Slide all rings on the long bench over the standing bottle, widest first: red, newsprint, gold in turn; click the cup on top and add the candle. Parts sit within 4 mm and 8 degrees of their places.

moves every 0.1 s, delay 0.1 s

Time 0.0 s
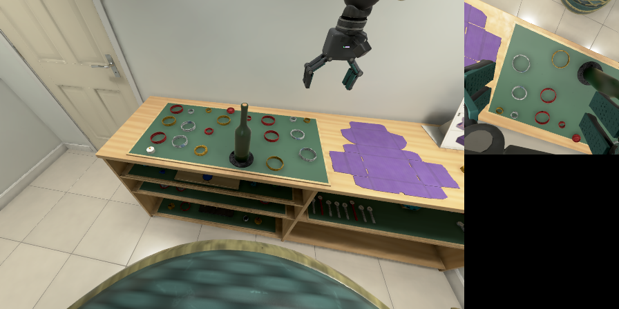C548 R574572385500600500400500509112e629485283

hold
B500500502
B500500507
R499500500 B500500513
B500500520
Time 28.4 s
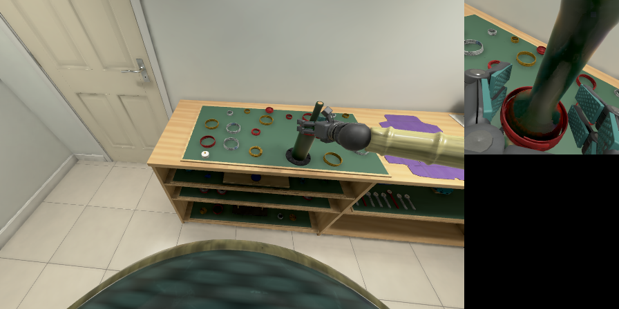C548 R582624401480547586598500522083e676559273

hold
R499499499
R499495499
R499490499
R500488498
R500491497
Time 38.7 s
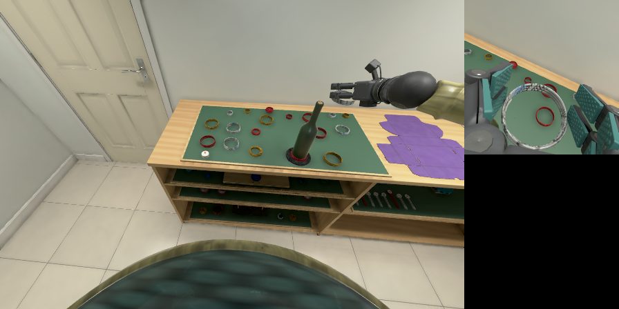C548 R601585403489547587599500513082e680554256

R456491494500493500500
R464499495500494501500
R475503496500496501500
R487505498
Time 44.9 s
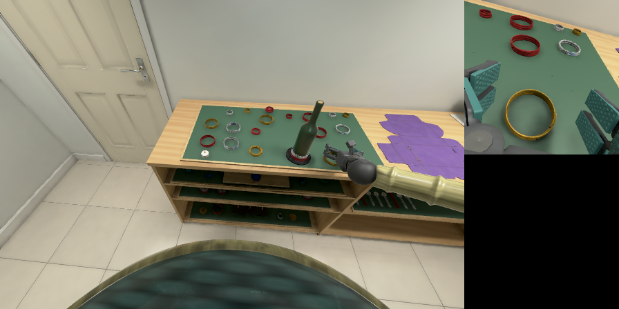C548 R623654389522547585597501474104e682578257

R499500500
R499501501
R500505504
R501511508
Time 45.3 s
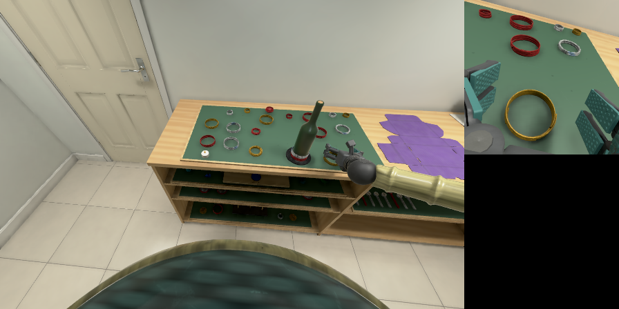C548 R623654390522547585597501474104e682578258

R501517510
R501519510
R500517506
R500513503
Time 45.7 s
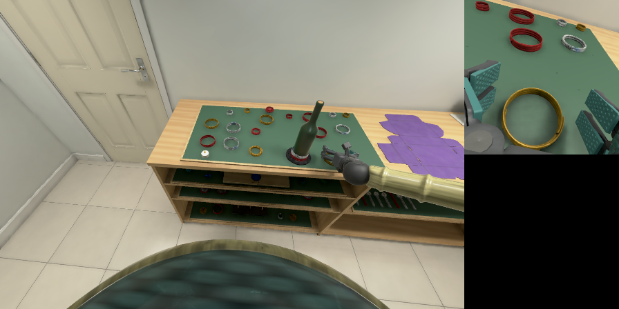C548 R623662394522547585597500474104e681579263

R499507501
hold
hold
R499499499500500500477
hold
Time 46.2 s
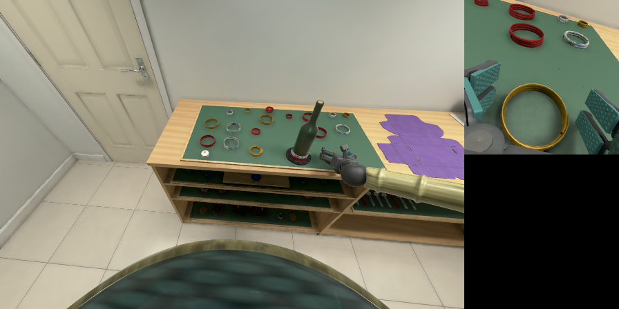C548 R623664394522547585597500474104e680580265

R500500500
hold
hold
hold
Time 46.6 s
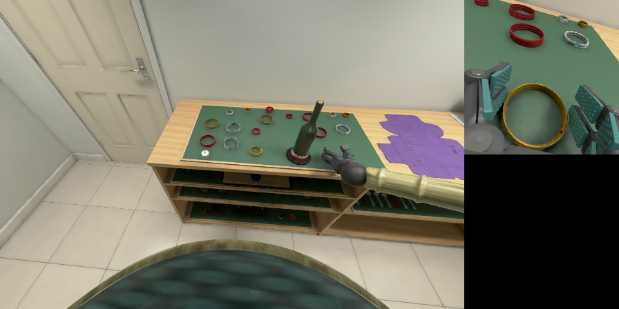C548 R623664394522547585597501475082e680580265

R499498500
R499492500
R500483500
R499473500
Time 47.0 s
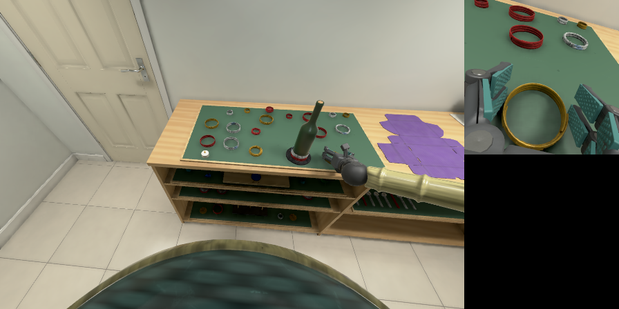C548 R624661394522547585597501474082e681579264

R499468500
R499473500
R500481500
R499490500
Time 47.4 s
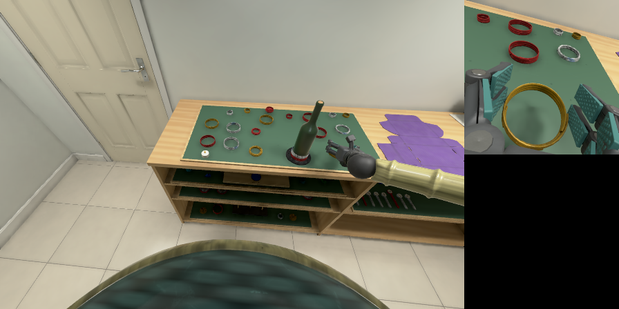C548 R623651394522547585597501475082e682577261

hold
hold
R500500500
hold
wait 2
